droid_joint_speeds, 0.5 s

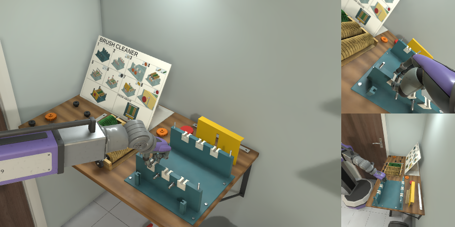R joints 24 82 93 20 -50 -33, 678 -209 106, -1 3 -100, 100 1 -1, 16, tips 15 32 122, 24 63 123, 6 62 123, -8 28 65, -17 31 56. Torso joints 688. Base. Camera -12 -762 955, 66 47 -59, 61 -79 5

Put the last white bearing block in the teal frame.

[0.00, 0.00, 0.001, 0.00, 0.00, 0.00, 0.98, -0.004, -0.032, 0.010, 0.002, 0.017, 0.006, 0.001, 0.015, 0.005, 0.000, 0.000, 0.005, 0.000, 0.000, 0.000, 0.000, 0.000, 0.000, 0.000]
